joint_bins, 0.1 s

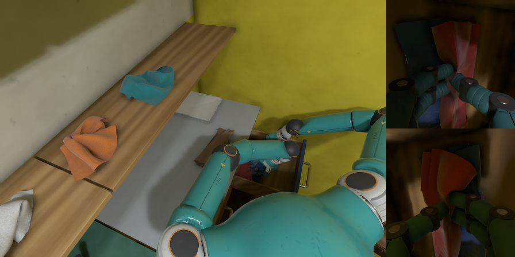R joints 89 80 -90 106 -96 31 1, 535 -245 742, 32 36 -87, -59 -64 -48, 0, tips 0 -10 146, 12 7 147, -12 7 147. L joints 114 -11 -97 55 -104 90 141, 442 -160 744, 34 36 -87, 58 65 49, 0, tips 0 7 146, 12 -5 148, -12 -6 147. Torso joints 403. Base. Camera -89 211 1659, 69 -14 -71, -27 -96 -7

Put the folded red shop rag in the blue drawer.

129 126 127 126 129 134 129 0 128 128 128 128 128 128 128 128 128 127 130 130 129 129 125 128 0 128 128 128 128 128 128 128 128 128 128 128 128 128
